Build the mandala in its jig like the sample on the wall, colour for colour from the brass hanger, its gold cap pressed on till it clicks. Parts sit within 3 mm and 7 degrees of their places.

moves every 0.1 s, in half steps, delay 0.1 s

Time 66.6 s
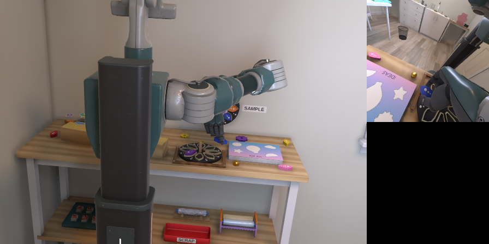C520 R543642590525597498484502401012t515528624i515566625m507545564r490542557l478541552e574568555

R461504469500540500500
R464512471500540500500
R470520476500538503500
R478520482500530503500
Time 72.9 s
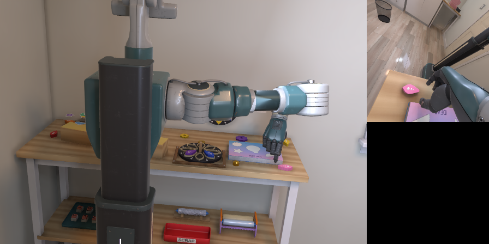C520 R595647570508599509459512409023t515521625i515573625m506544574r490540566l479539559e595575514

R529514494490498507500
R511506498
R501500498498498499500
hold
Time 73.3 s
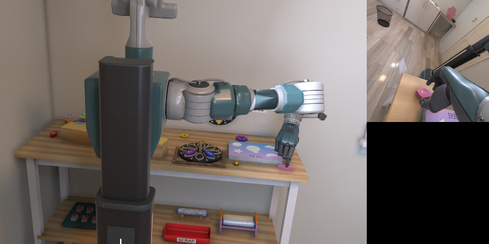C520 R605651568500600501461500408023t515521625i515573625m506544574r490540566l479539559e594575519

hold
hold
hold
R497502498500502500500
R498506499500504500500
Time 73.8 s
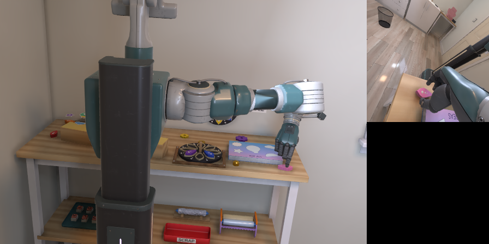C520 R605651568500600500462500408023t515521625i515573625m506544574r490540566l479539559e594575519

R498508499
R498510499
R497510498
R497510498
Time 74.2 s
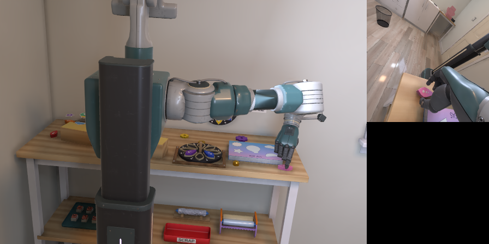C520 R606653568500600500460500408023t515521625i515573625m506544574r490540566l479539559e594576520

R497510498
R497510498
R498508499
R498506499
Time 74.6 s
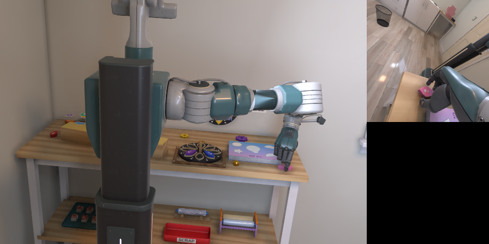C520 R605655568500600500460500408023t515521625i515573625m506544574r490540566l479539559e593577521

R497506498
R497498498
hold
hold
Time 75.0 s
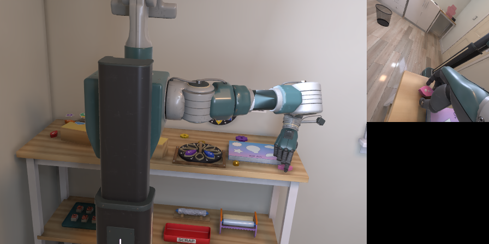C520 R605656568500600501460501408023t516520625i515573625m506544574r490540566l479539559e593577521

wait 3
Rt499500499
R498496499t500504499i500498500
Rt500506500i500496501
Rt500504500i500496500
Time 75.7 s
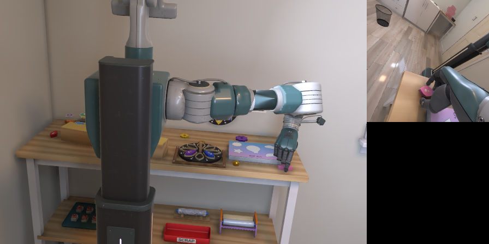C520 R605656569500600500460500408021t515522624i515573625m506544574r490540566l479539559e593577521

Rt500503500i500496500
Rt500504500i500494500
hold
Rt500503500i500495500
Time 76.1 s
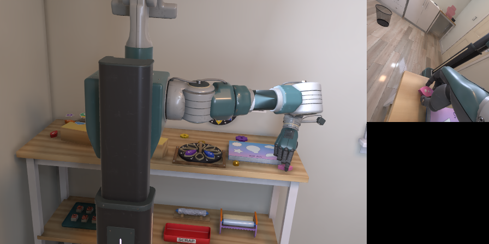C520 R605656569500600500460500408014t515527624i515567626m506544574r490540566l479539559e593577521

Rt500501500i500497499
Rt500506499i501493498m500500498r500501498l500500498
Rt500507498i501493498m500500497r500500497
Rt501509498i501492498l501500497
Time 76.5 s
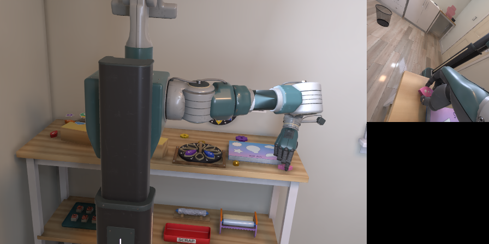C520 R605656569500600500460500408012t515527625i515565625m506544573r490540565l479539558e593577521

Rt500508498m500500497r500500497
Rm500500497r500500497l501501498
Rm500500497r500500497l500500498
Rm500500497r500500497l500500498
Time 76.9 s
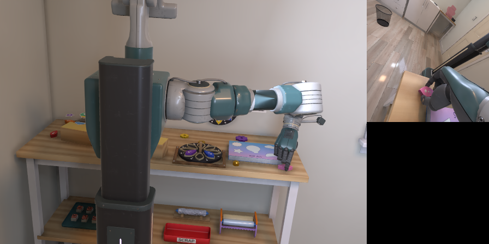C520 R605656569500600500460500408012t515528624i515565625m507544570r490540562l479539556e593577521

R498496496
R498486496t501507498m500500497r500501498l500501498
R496472499500498500500
R486456505502488501500
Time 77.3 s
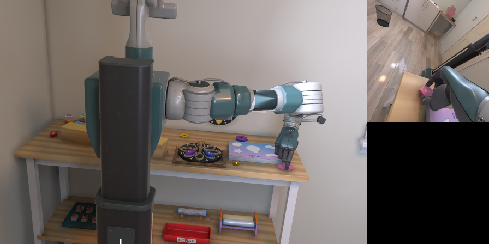C520 R605655568500600500460500408012t515528624i515565625m507544567r490540559l479539554e594577520

R476448510500478503500m500501498r499501499l500501499
R458450517499468502500
R444458526499464502500
R433474531500462503500
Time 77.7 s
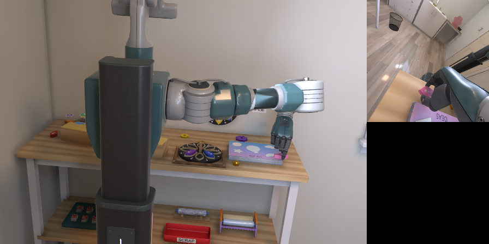C520 R599644571499600500478500402012t515528624i515565625m507545564r490541558l478541552e594574520

R429490533500462503500
R427498533499462502500
R427498533498464503500e482492549
R427498533499464504500e481488548
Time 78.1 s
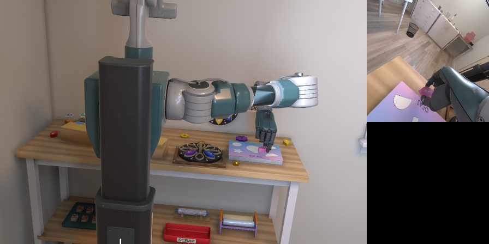C520 R584642579497600499506499400012t515528624i515565625m507545564r490542558l478541552e592573527

R427498533500462503500
R427498533500462503500
R427498533498464503500
R427498533498464503500e465490559
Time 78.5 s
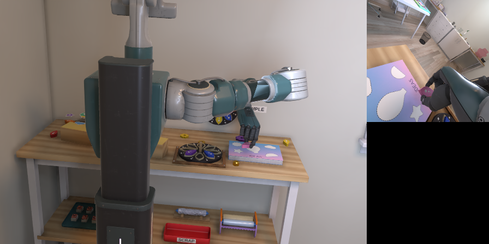C520 R568642587495600497534499406012t515528624i515565625m507545564r490542558l478541552e587571538

R425500535499462502500e458478561
R428498535500462503500e456476557
R428498535499464502500
R427498533499464502500
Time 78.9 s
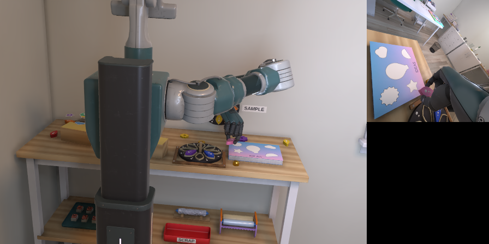C520 R553642594495600495559499419012t515528624i515565625m507545564r490542558l478541552e578567550

R427498533499462502500
R427500533499462502500e445490552
R427504533499462502500e438482552
R433512531499462502500e439488547
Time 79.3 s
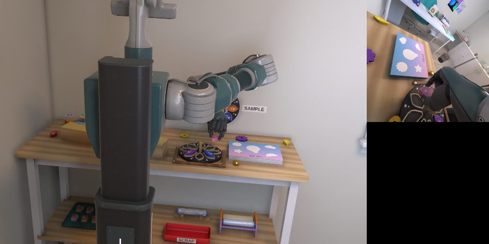C520 R537642602496600492579498439012t515528624i515565625m507545564r490542558l478541552e567565562

R444520526497464500500
R461520516497470500500
R476516510499478502500
R488508503502488501500
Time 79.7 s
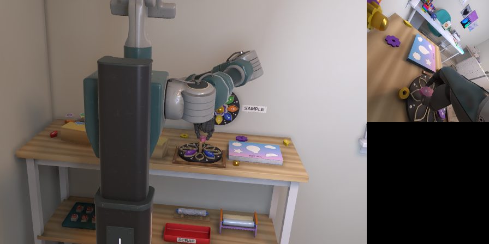C520 R527646607498599489592497460012t515528624i515565625m507545564r490542558l478541552e556564570

hold
hold
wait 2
R498502499498500499500
R498506499
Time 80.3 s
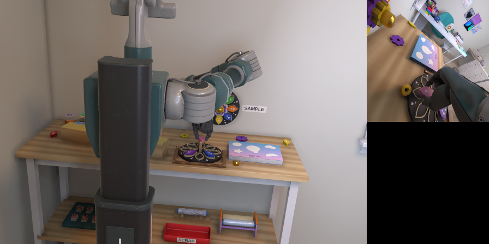C520 R526646608498599490593498463012t515528624i515565625m507545564r490542558l478541552e555565570

R497510500497498498500
R497510500
R497510500498500499500
R498510499
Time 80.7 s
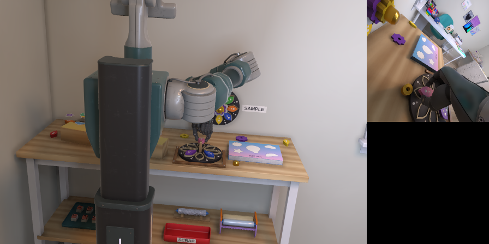C520 R526648608500599487593496464012t515528624i515565625m507545564r490542558l478541552e554566571

R498510499
R498508499
R498508499
hold
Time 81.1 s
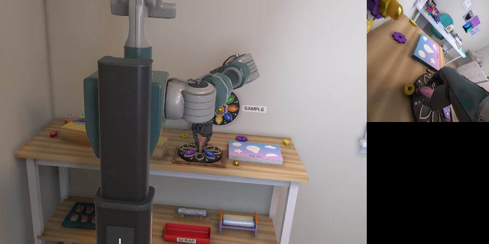C520 R526651608500599487593496464012t515528624i515565625m507545564r490542558l478541552e553568572

R497502500
R497500500506500499500
R497502498513500499500
R499502494517500500500
